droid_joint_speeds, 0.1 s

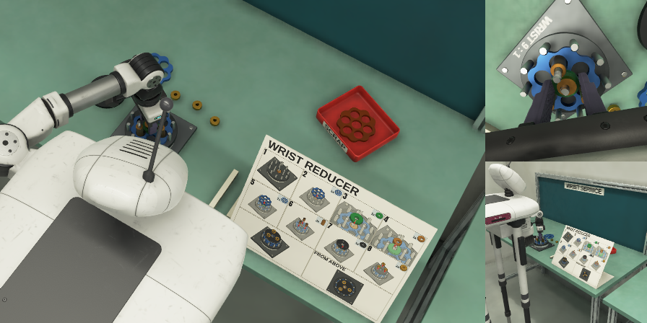R joints -103 107 86 128 75 83 6, 538 227 70, 0 0 -100, 51 86 0, 35. Torso joints 594. Base. Camera -302 -385 1791, 44 18 -88, 50 -86 7

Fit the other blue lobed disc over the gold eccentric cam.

[-0.05, 0.13, -0.30, -0.08, -0.29, 0.17, 0.07, 0.64, -0.001, 0.000, 0.000, 0.00]
